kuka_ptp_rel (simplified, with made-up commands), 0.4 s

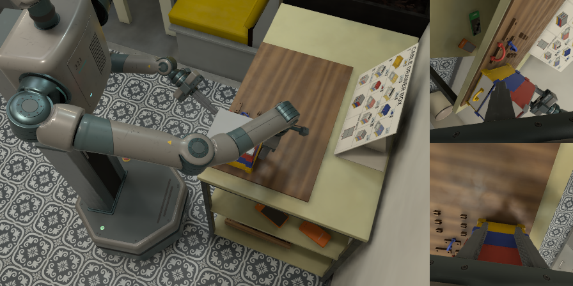R joints 70 -1 -88 47 84 -84 59, 661 40 100, -20 3 -98, -19 -98 0, 60. L joints -29 5 4 125 -131 40 89, 442 176 92, 81 -43 -40, 58 50 65, 0. Torso joints 866. Base. Camera 684 -700 1439, -14 47 -87, 98 20 -4

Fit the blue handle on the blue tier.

L: PTP_REL {A1 7.87, A2 -3.78, A3 5.88, A4 1.36, A5 -7.32, A6 17.95, A7 17.60}
L: GRIP(15.0)
